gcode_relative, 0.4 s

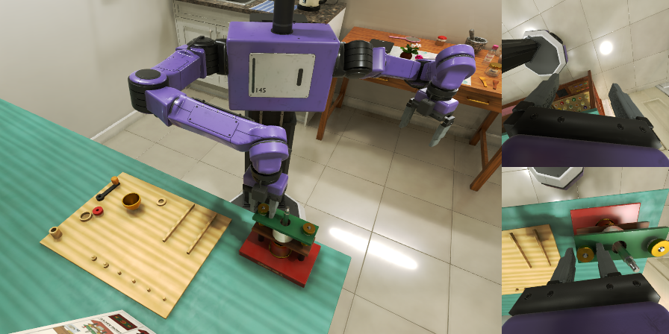R 522 -56 970, 0 0 -100, 40 92 0, 40. L 290 409 1051, 0 0 -100, 87 50 0, 94. Base. Camera 978 -98 1553, -72 1 -69, 0 100 2

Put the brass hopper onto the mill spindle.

T1 G91 G1 X0.0 Y-0.2 Z17.4
